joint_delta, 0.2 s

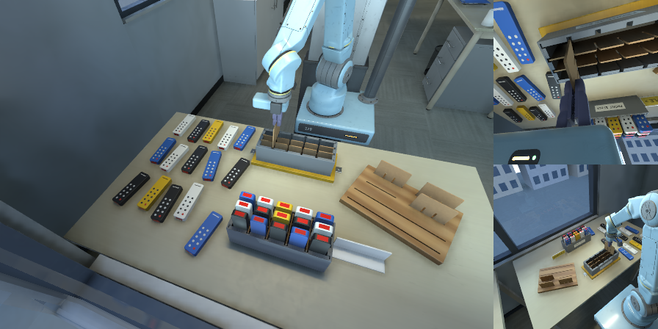R joints 24 14 3 122 -14 51 -34, 424 -139 165, 0 0 -100, -1 100 0, 2. Torso joints 466. Base. Camera 999 -17 624, -61 -26 -75, -33 94 -5

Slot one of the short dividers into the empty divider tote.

R501509499508505479504498
